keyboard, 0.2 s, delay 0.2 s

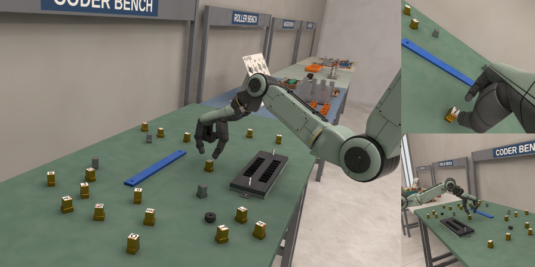R 63 403 1078, -5 100 3, -85 -6 53, 14, tips 20 33 149, 21 79 150, 8 52 90, -14 49 80. Base. Camera 1323, 3 31 95, 100 -9 0

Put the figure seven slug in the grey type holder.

-
